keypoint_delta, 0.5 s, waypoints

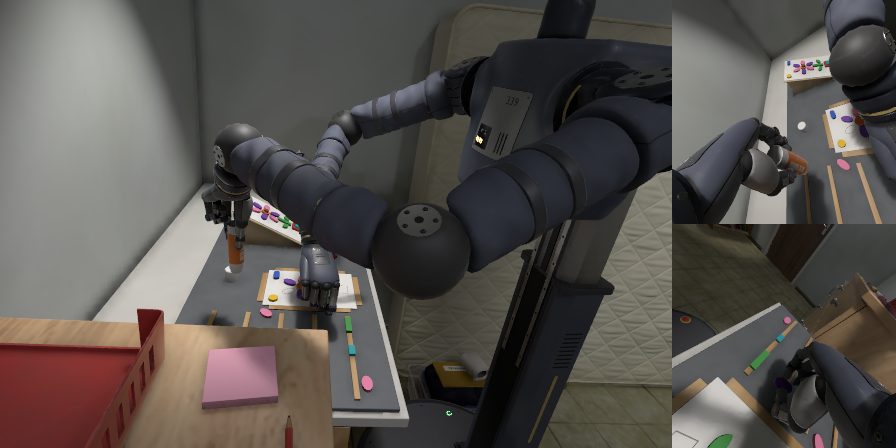R 19 491 676, -1 100 -1, 27 0 -96, 6, tips 18 31 107, 18 61 108, 7 44 69, -10 41 61, -22 40 55. L -156 333 658, 0 100 0, 43 0 -90, 22, tips 15 -30 124, 23 -67 126, 6 -67 125, -10 -43 56, -22 -42 51. Base. Camera 531, 4 40 92, 100 -9 0

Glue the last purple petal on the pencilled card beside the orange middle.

R475499613497499493504500506t500502499i500497498m500500501r500500500l500500500 L500500500494499514507500487t503474490i498514496m501512495r500500500l500500500 B500500500
